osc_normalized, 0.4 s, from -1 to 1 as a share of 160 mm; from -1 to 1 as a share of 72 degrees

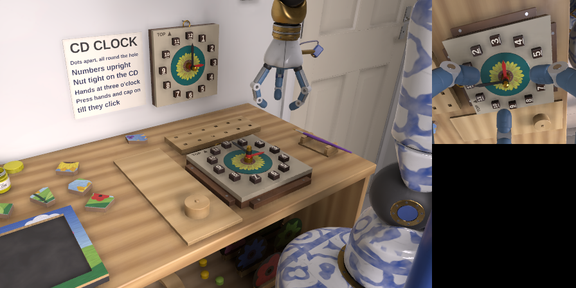R 415 -48 175, 1 1 -100, -73 68 0, 58, tips 0 -36 139, 33 19 140, -33 19 140. Base. Camera -166 559 489, 71 -53 -46, -58 -81 3

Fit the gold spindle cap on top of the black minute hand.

[-0.018, -0.072, 0.071, 0.000, 0.000, 0.000, -0.58, 0.000, -0.150, 0.017, 0.121, 0.069, 0.009, -0.121, 0.070, 0.009, 0.000, 0.000, 0.000]
